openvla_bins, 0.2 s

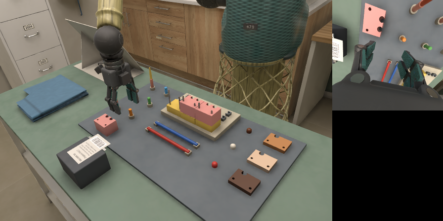R -149 -26 915, 11 81 58, 69 -48 54, 70. Base. Camera 618, -10 -81 -58

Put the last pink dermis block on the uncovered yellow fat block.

96 138 134 128 128 128 159 128 128 128
